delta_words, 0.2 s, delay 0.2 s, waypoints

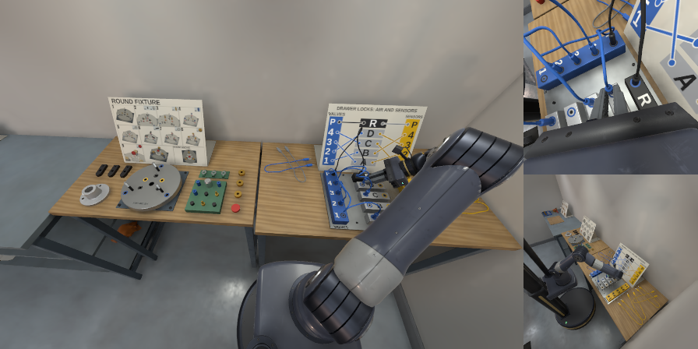R 438 587 446, -65 74 16, 24 0 97, 12. Base. Camera 663, 0 78 63, 100 0 0

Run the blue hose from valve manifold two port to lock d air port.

R down 10 tipright 1 close 12 B500501500
